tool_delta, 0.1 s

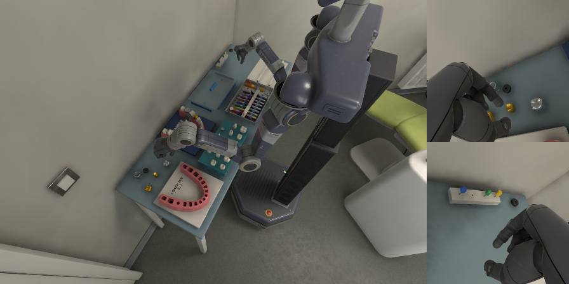R 171 919 1199, 1 100 2, -40 -2 92, 10, tips 15 30 125, 15 65 125, 7 44 74, -10 40 66, -21 39 59. L -199 851 485, 0 100 0, 97 0 -23, 8, tips 15 -31 124, 15 -63 125, 6 -44 75, -10 -40 66, -21 -39 60. Base. Camera 1025, 0 84 54, 100 0 0

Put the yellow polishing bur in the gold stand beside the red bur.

R503555498501501495501t500500500i500500500m500500500r500500500l500500500 L500500500500500500501t500501501i499499500m500500500l500500500 B500500500
